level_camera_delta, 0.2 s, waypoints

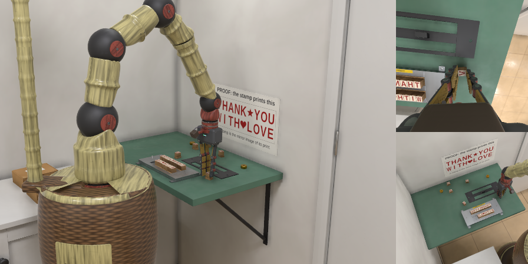R 47 688 1840, -1 100 0, 71 0 -70, 21. Camera 723, 0 28 96, 100 -1 0

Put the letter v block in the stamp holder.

R496468504500504499489
